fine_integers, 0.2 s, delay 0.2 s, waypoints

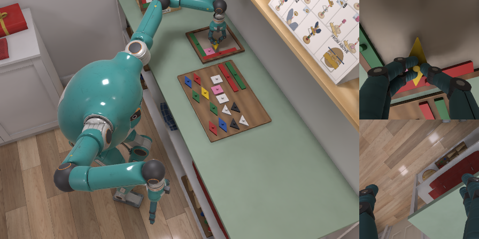R 407 -452 247, 0 0 -100, 0 100 0, 126, tips 0 -75 146, 12 74 147, -12 74 147. L 409 599 61, 0 0 -100, 97 24 0, 2, tips 0 10 145, 12 -10 146, -12 -9 146. Base. Camera 620 -884 1443, -16 54 -82, 96 26 -1
40707,-45212,24687,1,31414,-2,12610,0,-7488,14559,1151,7362,14674,-1152,7362,14674,40932,59870,6057,19324,24766,12,212,0,978,14542,1151,-958,14649,-1152,-930,14619,0,0,0

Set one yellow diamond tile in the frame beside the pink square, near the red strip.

40711,-45211,24686,1,31413,0,12610,0,-7487,14560,1151,7360,14675,-1152,7360,14675,40883,59725,3891,19193,24892,-46,31,0,813,14485,1151,-882,14632,-1152,-838,14575,-14,6,1
